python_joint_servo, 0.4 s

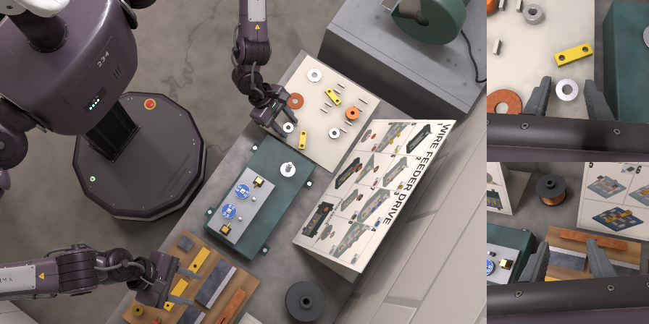R joints 60 77 -54 124 -56 -21 -71, 543 -250 218, 69 21 -70, 30 -95 0, 47. L joints 84 69 -120 122 -18 -46 -66, 493 246 29, 67 0 -74, 0 -100 0, 42. Torso joints 724. Base. Camera 633 -167 1401, -13 18 -97, 82 57 0
right.servo_j([1.053, 1.351, -0.942, 2.167, -0.984, -0.359, -1.242])
right.gripper.move(0.047)
left.servo_j([1.458, 1.210, -2.097, 2.131, -0.318, -0.807, -1.157])
left.gripper.move(0.042)
torso.move(0.724)
base.move(0.000, 0.000, 0.000)

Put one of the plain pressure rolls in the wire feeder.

left.servo_j([1.449, 1.206, -2.103, 2.124, -0.295, -0.808, -1.171])
left.gripper.move(0.017)
